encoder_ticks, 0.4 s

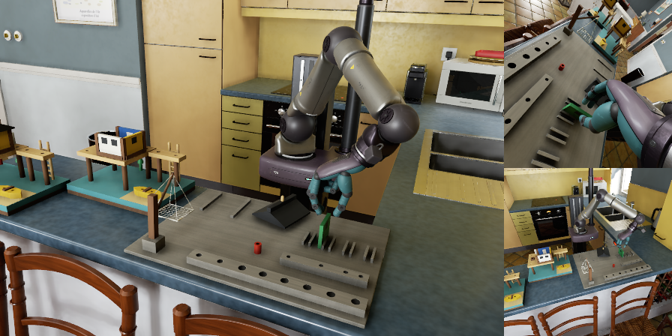R joints -44 40 -10 70 -23 93 128, 514 228 93, 0 0 -100, 1 -100 0, 22, tips 15 28 124, 24 65 125, 7 65 126, -10 40 66, -21 39 60. Torso joints 643. Base. Camera 1315 393 496, -85 -37 -36, -41 91 3
1548,2503,1931,2843,1783,3103,3500,22,15,28,124,24,65,125,7,65,126,-10,40,66,-21,39,60,643,0,0,2048

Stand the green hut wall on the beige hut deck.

1549,2500,1931,2847,1782,3101,3499,22,15,28,124,24,66,125,7,65,125,-10,40,66,-21,39,59,643,0,0,2048
